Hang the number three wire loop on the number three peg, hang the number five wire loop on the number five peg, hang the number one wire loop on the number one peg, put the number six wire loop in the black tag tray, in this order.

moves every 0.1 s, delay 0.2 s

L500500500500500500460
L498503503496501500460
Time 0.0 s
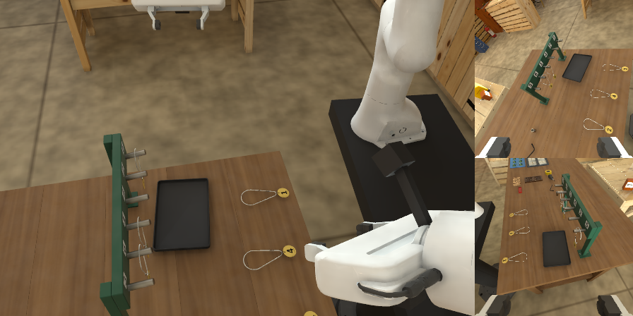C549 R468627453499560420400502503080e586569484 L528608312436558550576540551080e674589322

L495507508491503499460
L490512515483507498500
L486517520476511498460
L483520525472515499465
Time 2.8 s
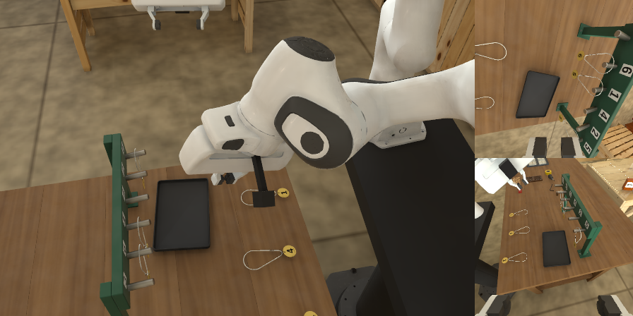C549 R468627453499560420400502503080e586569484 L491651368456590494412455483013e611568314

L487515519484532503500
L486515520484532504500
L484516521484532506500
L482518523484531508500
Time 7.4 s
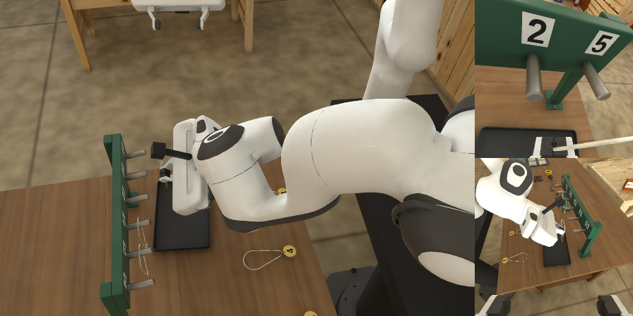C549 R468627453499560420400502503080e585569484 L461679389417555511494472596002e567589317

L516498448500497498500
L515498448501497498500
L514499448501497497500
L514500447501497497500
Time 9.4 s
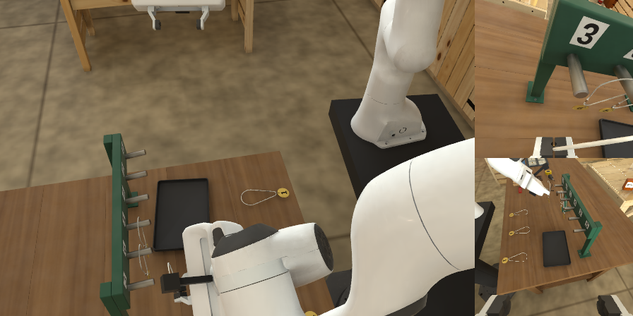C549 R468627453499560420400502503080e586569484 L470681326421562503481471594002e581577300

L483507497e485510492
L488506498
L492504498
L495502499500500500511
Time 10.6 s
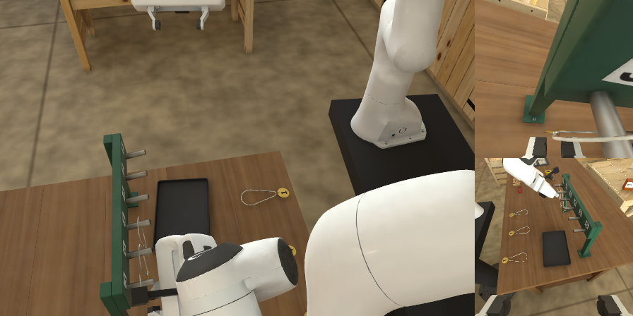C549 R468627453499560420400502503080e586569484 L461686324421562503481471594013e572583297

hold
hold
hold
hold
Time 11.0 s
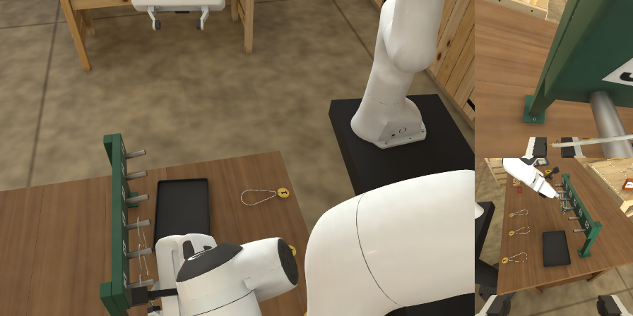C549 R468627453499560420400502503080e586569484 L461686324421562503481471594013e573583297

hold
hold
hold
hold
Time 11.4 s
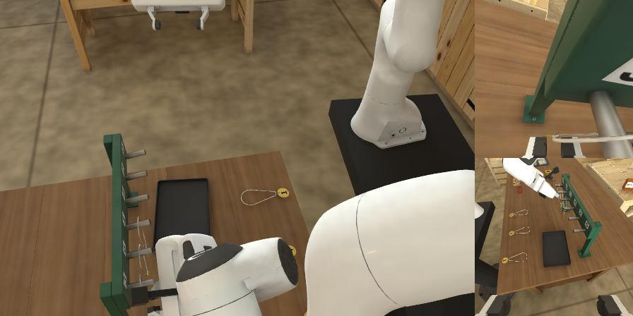C549 R468627453499560420400502503080e586569484 L461686324421562503481471594013e573583297

L501500500
L504498501
L508496502
L515492505
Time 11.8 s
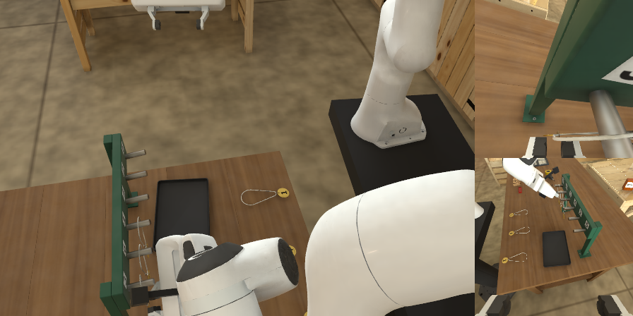C549 R468627453499560420400502503080e586569484 L462685325421562503481471594013e573582297

L520489508
L521488517500502502500
L518489526500503503500
L511491536499504504500
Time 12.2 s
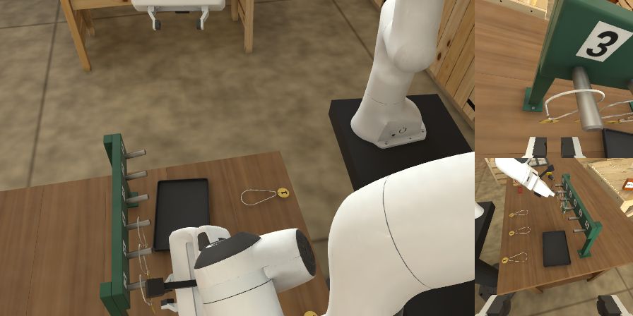C549 R468627453499560420400502503080e585569484 L469681329420560504483470594013e580577300

L505493544498504505500
L499496546498505505500
L496498542498505505500
L495499533499503505500
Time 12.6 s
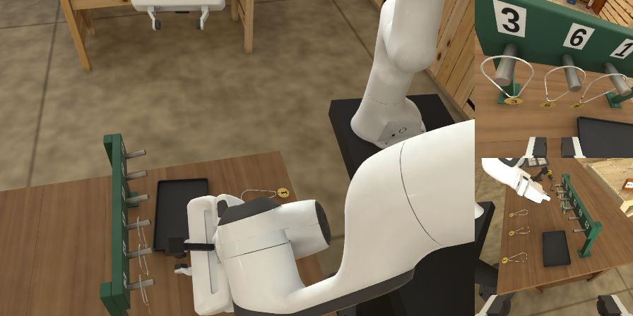C549 R468627453499560420400502503080e585569484 L472678346417555508491472595013e582576305

L497499524500502504500
L498499511
L499499503
L500500500
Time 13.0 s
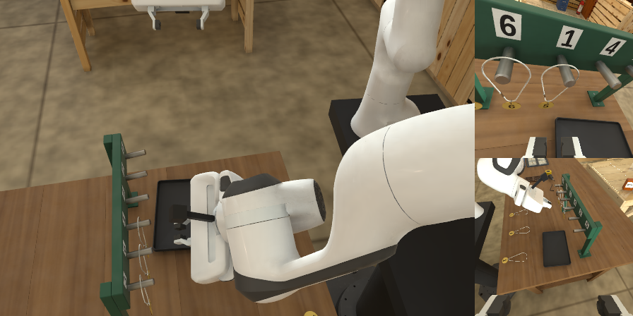C549 R468627453499560420400502503080e586569484 L470678357414551510495472596013e580578307

hold
hold
hold
L495502499
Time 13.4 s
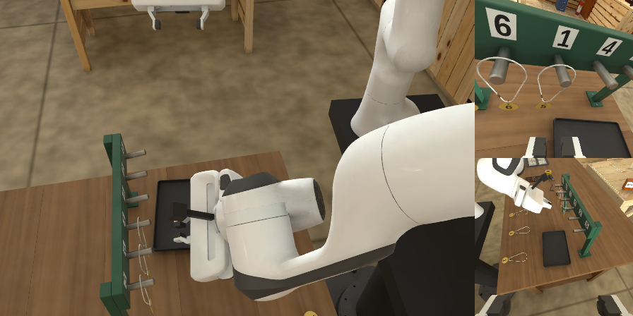C549 R468627453499560420400502503080e586569484 L470678357414550511496472596013e580578307

L488505497
L480510495
L476511495
L476512495
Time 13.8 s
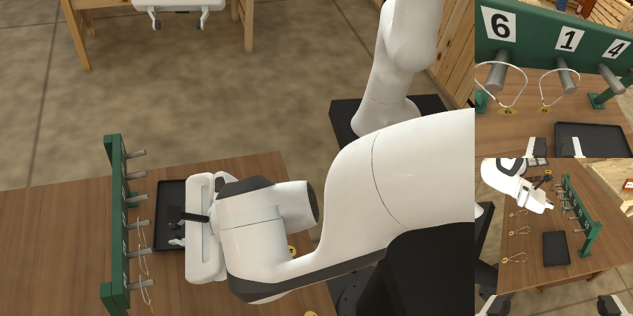C549 R468627453499560420400502503080e586569484 L465680356414551511496472596013e575580306

L478511495
L482509496
L486506497
L491503499
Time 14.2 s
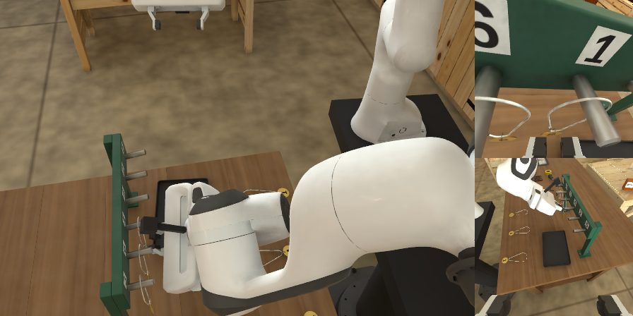C549 R468627453499560420400502503080e586569484 L455685354414551511496472596013e567587305

L494502499
hold
hold
L500500500500500500487
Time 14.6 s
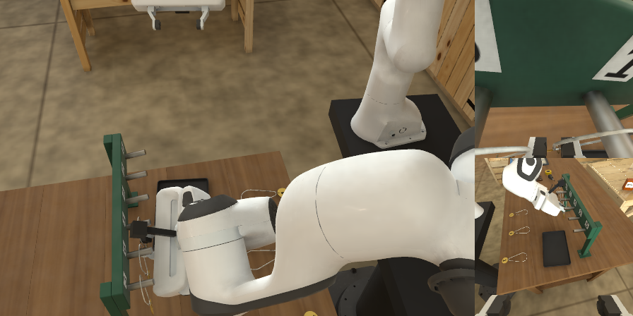C549 R468627453499560420400502503080e586569484 L453686353414551511496472596013e565589304

hold
hold
L500501500
hold
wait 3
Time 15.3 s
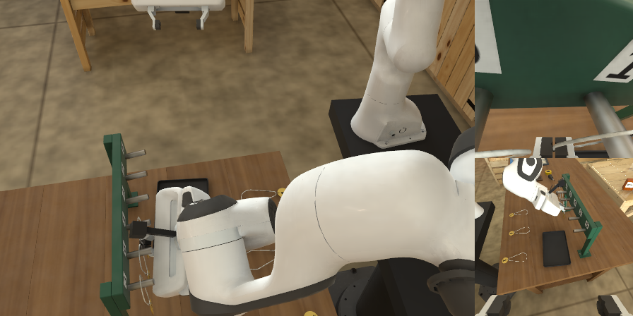C549 R468627453499560420400502503080e586569484 L453686353414551511496472596002e565589304

L503499500
L506497501
L512494503
L518491505
L521489510
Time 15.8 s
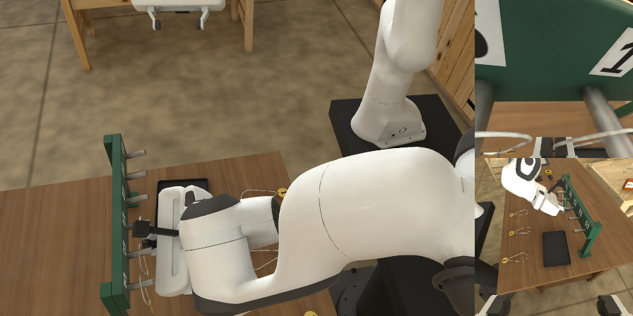C549 R468627453499560420400502503080e586569484 L456685354414551511496472596002e567587305

L521488516
L516490526
L510492535
L504496543
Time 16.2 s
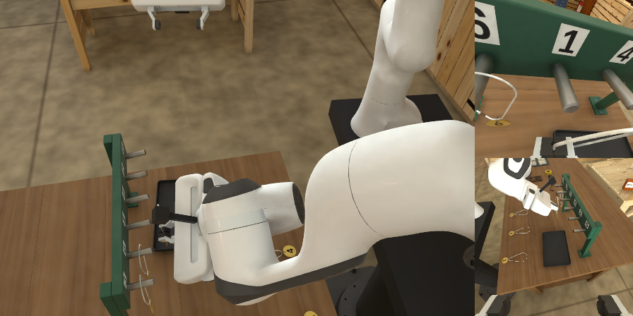C549 R468627453499560420400502503080e585569484 L465680363415551511496472596002e574582308

L500496547
L497497549
L496498548
L495499546
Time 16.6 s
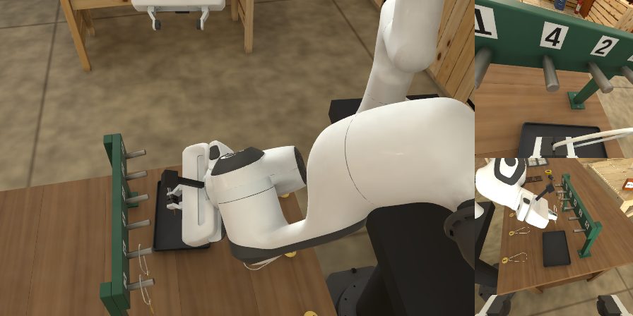C549 R468627453499560420400502503080e586569484 L465678380415551510495473596002e571584314

L494499541
L495499532
L496499522
L497499511
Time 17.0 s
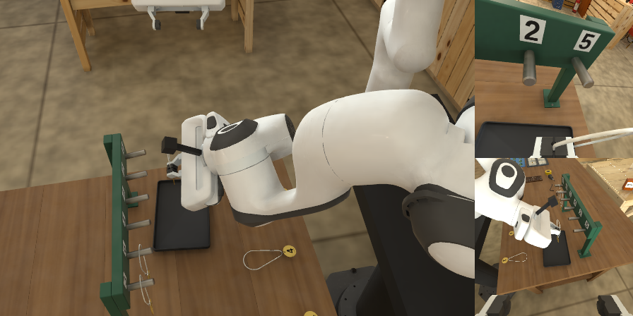C549 R468627453499560420400502503080e586569484 L462678398415551510495473596002e566590321

hold
hold
hold
L495503499
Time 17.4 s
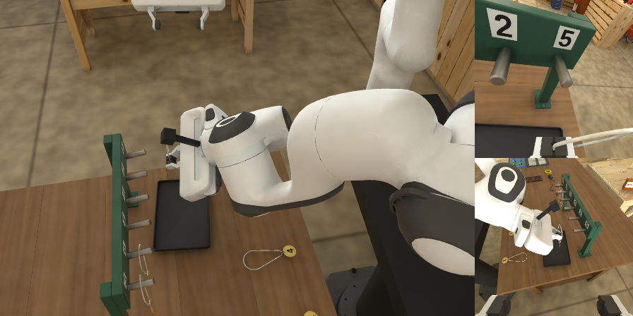C549 R468627453499560420400502503080e586569484 L462678401414551511496472596002e565591322

L488506497
L480510496
L475511495
L476512495
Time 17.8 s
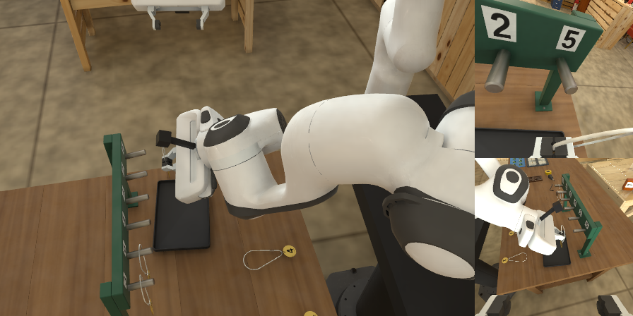C549 R468627453499560420400502503080e586569484 L455681400415551510495472596002e562595322

L479510496
L484507497500500501500e489514497
L488506497
L492504498
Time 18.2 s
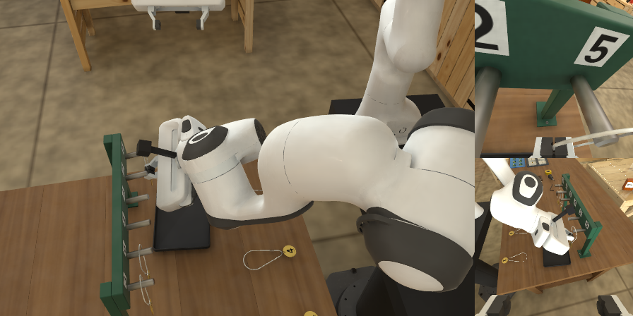C549 R468627453499560420400502503080e586569484 L448684398414551510495473596002e556602321

L495503500500500500511
hold
hold
L500500500
